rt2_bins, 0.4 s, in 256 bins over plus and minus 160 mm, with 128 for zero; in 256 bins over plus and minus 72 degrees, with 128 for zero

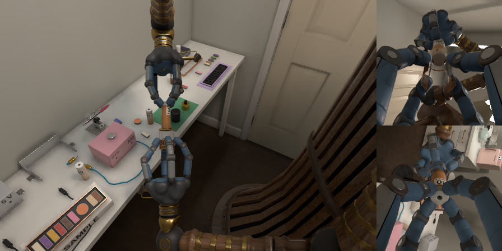R 521 -49 1078, -17 81 -56, 68 51 53, 19, tips 0 -19 177, 19 0 178, 0 20 178, -19 0 177. L 501 55 1005, 17 -80 57, 94 30 14, 38, tips 0 28 177, 29 0 177, -1 -29 178, -28 0 178. Base. Camera 395 495 1548, 6 -69 -72, -99 -12 3

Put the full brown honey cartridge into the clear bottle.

0 123 155 109 128 128 128 249 128 128 128 128 128 128 128 128 128 128 128 128 128 128 128 128 128 128 225 128 128 128 128 128 128 128 128 128 128 128 128 128 128 128
